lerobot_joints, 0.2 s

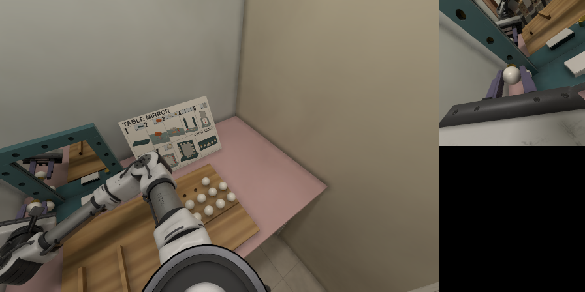R joints -14 80 -106 105 -1 -91 -46, 610 537 140, 86 46 -22, 31 -81 -50, 34. Torso joints 668. Base. Head -12 44. Camera 250 -17 663, 70 -14 -70, -20 -98 0
{"j1.pos": -14.1, "j2.pos": 80.0, "j3.pos": -105.9, "j4.pos": 104.8, "j5.pos": -0.7, "j6.pos": -90.6, "j7.pos": -46.1, "grip.pos": 31, "t1.pos": 668.0, "forward.pos": 0.0, "left.pos": 0.0, "turn_left.pos": 0.0, "pan.pos": -11.7, "tilt.pos": 44.5}

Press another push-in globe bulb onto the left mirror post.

{"j1.pos": -14.3, "j2.pos": 80.1, "j3.pos": -105.4, "j4.pos": 103.6, "j5.pos": -0.4, "j6.pos": -90.1, "j7.pos": -46.4, "grip.pos": 0, "t1.pos": 668.0, "forward.pos": 0.1, "left.pos": 0.1, "turn_left.pos": 0.0, "pan.pos": -11.7, "tilt.pos": 44.5}
